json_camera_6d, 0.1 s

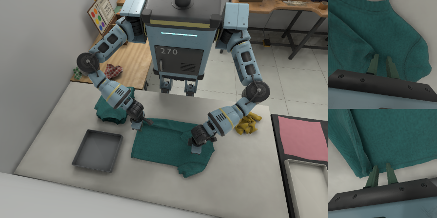R -147 119 1004, 2 55 83, -20 82 -54, 22. L 175 233 924, 2 55 84, -18 82 -54, 22. Base. Camera 1741, -3 -52 -86
{"right": {"position": [-0.147, 0.119, 1.004], "rotation": [0.980, 0.155, -0.124, -0.197, 0.818, -0.541], "gripper": 0.022}, "left": {"position": [0.175, 0.233, 0.924], "rotation": [0.984, 0.140, -0.112, -0.179, 0.824, -0.538], "gripper": 0.022}, "base": [0.000, 0.000, 0.000]}

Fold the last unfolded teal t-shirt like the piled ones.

{"right": {"position": [-0.147, 0.132, 0.996], "rotation": [0.980, 0.156, -0.123, -0.199, 0.792, -0.577], "gripper": 0.022}, "left": {"position": [0.173, 0.245, 0.916], "rotation": [0.984, 0.140, -0.114, -0.180, 0.799, -0.574], "gripper": 0.022}, "base": [0.000, 0.000, 0.000]}
